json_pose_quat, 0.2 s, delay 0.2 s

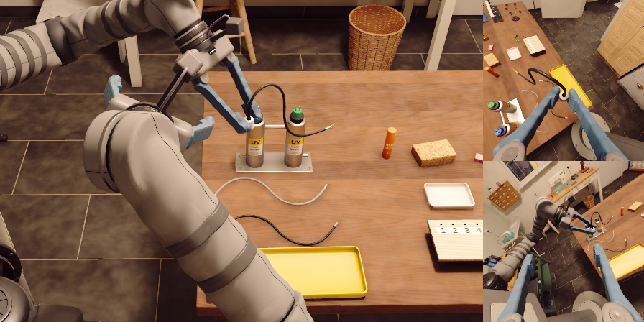R 345 -60 492, 42 76 -50, 70 -62 -36, 124. L 548 44 303, 28 -62 -73, -91 -41 0, 16. Camera 108 -701 1059, 35 62 -70, 87 -49 1
{"right": {"position": [0.345, -0.060, 0.492], "rotation": [0.341, -0.820, -0.275, -0.368], "gripper": 0.124}, "left": {"position": [0.548, 0.044, 0.303], "rotation": [0.199, 0.780, -0.507, 0.308], "gripper": 0.016}}

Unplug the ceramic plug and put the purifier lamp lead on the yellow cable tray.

{"right": {"position": [0.345, -0.061, 0.492]}, "left": {"position": [0.499, -0.025, 0.249], "rotation": [0.247, 0.687, -0.628, 0.268], "gripper": 0.000}}
